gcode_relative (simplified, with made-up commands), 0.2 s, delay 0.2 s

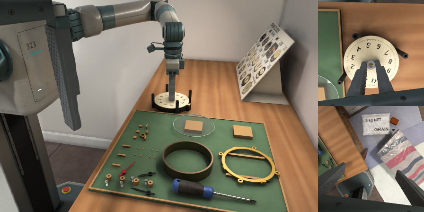R 427 -488 349, 0 0 -100, -58 -82 0, 128. L 479 256 44, 0 0 -100, -17 99 0, 21. Base. Camera 626 -665 508, -19 86 -48, 98 21 0

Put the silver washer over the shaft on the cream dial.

T2 G91 G1 X0.2 Y-0.1 Z-0.3 A0.0 B0.0 C0.0 S17.8
